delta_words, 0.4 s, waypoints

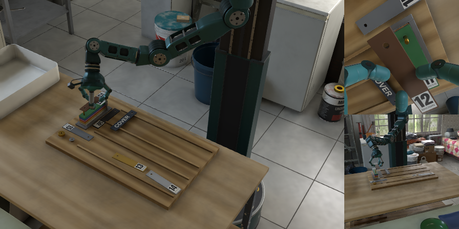R -284 1202 1516, 1 100 1, 4 -1 100, 39, tips 0 -27 136, 27 15 137, -22 13 136. Base. Camera 1326, 2 64 77, 100 -3 0

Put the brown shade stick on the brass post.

R left 11 down 8 away 22 cw 1 close 15t500502499i494497497m503498499 B500500500
